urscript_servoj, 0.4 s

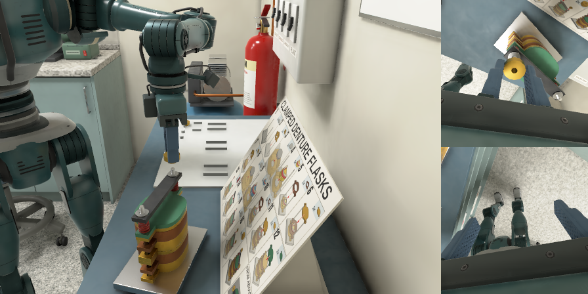R joints 119 47 -94 114 -65 97 -112, 378 -176 1225, 0 0 -100, 0 -100 0, 110. L joints 79 35 -78 87 -99 94 115, 517 168 1050, 1 -2 -100, 90 -43 1, 30. Torso joints 503. Base. Camera 1038 -150 1347, -69 58 -43, 65 76 0
servoj([2.0791, 0.8236, -1.6492, 1.9870, -1.1340, 1.6997, -1.9625]) # right
rq_move(0) # right
servoj([1.3856, 0.6099, -1.3627, 1.5198, -1.7236, 1.6459, 2.0137]) # left
rq_move(185) # left
set_torso([0.503])
set_base([0.000, 0.000, 0.0000])

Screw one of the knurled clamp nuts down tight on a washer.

servoj([1.3740, 0.5964, -1.3804, 1.5097, -1.7459, 1.6404, 2.0177]) # left
rq_move(253) # left
set_base([0.000, 0.000, 0.0002])
